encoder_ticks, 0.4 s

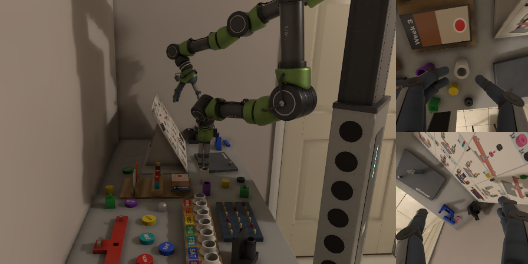R joints -7 59 16 5 -114 7, 667 -145 250, 0 0 -100, 100 0 0, 126, tips 0 -75 146, 12 74 147, -12 74 147. L joints -9 -15 98 36 -62 115, 386 116 91, 0 0 -100, 46 -89 0, 48, tips 0 33 145, 12 -32 147, -12 -32 147. Torso joints 803. Base. Camera -317 1167 578, 55 -79 -28, -81 -58 2
1973,2714,2232,2101,745,2128,126,0,-75,146,12,74,147,-12,74,147,1947,1875,3168,2456,1344,3354,48,0,33,145,12,-32,147,-12,-32,147,803,0,0,2048

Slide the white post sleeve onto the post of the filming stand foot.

1973,2713,2234,2101,744,2128,126,0,-75,146,12,74,147,-12,74,147,1951,1889,3097,2477,1388,3312,48,0,33,145,12,-32,147,-12,-32,147,803,0,0,2048
